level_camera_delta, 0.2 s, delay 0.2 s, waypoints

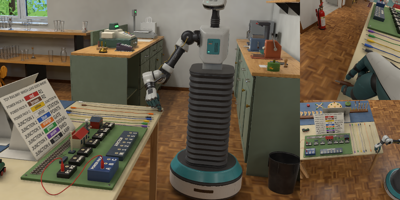R 73 635 2128, 42 91 -8, -19 0 -98, 8, tips 16 29 125, 15 59 127, 6 44 67, -10 41 59, -22 40 54. Base. Camera 1416, 1 26 96, 100 -2 0

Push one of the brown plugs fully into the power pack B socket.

R490477498500501499503t499501499i499506498m500500502r500499503l500500502 B500500500
